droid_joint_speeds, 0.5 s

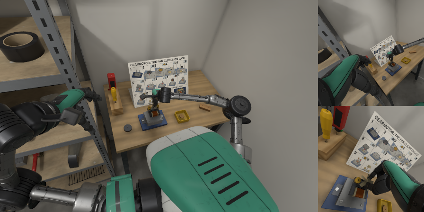R joints 119 28 -97 103 68 -80 81, 545 -13 144, 4 2 -100, 100 -5 4, 2, tips 15 33 124, 16 56 126, 6 45 63, -10 43 56, -22 41 51. L joints 121 71 -29 112 115 -110 52, 277 253 458, 14 -37 -92, -96 17 -21, 90, tips 15 6 125, 21 -99 125, 4 -100 125, -12 -100 122, -28 -99 105. Torso joints 212. Base. Camera -21 163 850, 59 -22 -77, -22 -97 11

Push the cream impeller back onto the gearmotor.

[0.01, -0.03, -0.03, -0.02, 0.01, 0.02, 0.01, 1.00, 0.000, 0.000, 0.000, 0.000, 0.000, 0.000, 0.000, 0.000, 0.000, 0.000, 0.000, 0.000, 0.000, 0.000, 0.000, -0.01, 0.01, 0.00, 0.01, 0.00, 0.01, 0.00, 0.06, 0.000, 0.000, 0.000, 0.000, 0.000, 0.000, 0.000, 0.000, 0.000, 0.000, 0.000, 0.000, 0.000, 0.000, 0.000, 0.003, 0.000, 0.000, 0.000]
